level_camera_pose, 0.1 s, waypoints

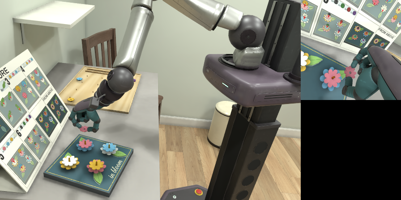R -163 533 728, 0 100 -2, -94 1 35, 13, tips 18 27 107, 18 65 108, 6 44 66, -10 42 59, -21 41 53. Base. Camera 1429, 5 48 88, 99 -11 0
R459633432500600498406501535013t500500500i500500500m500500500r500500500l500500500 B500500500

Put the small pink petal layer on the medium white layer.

R454635406500600498406501533000t499502498i500496498m500500501r500500502
